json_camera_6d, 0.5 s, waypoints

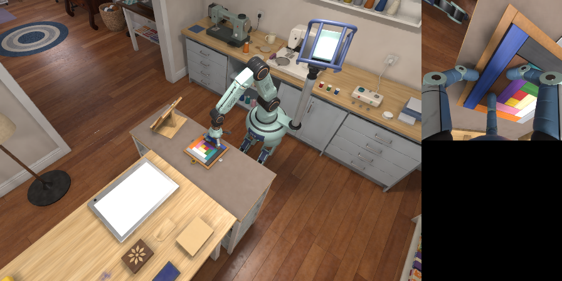R 26 9 1570, -5 63 77, -65 57 -50, 52, tips 0 -33 134, 31 18 135, -29 17 134. Base. Camera 2126, 0 -62 -79
{"arm": {"position": [0.026, 0.009, 1.570], "rotation": [0.760, 0.526, -0.381, -0.648, 0.571, -0.504], "gripper": 0.052, "thumb": [0.000, -0.033, 0.134], "index": [0.031, 0.018, 0.135], "middle": [-0.029, 0.017, 0.134]}, "base": [0.000, 0.000, 0.000]}

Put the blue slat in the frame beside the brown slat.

{"arm": {"position": [0.032, -0.036, 1.515], "rotation": [0.802, 0.502, -0.325, -0.592, 0.594, -0.544], "gripper": 0.051, "thumb": [0.000, -0.033, 0.134], "index": [0.029, 0.017, 0.134], "middle": [-0.028, 0.016, 0.133]}, "base": [0.000, 0.000, 0.000]}
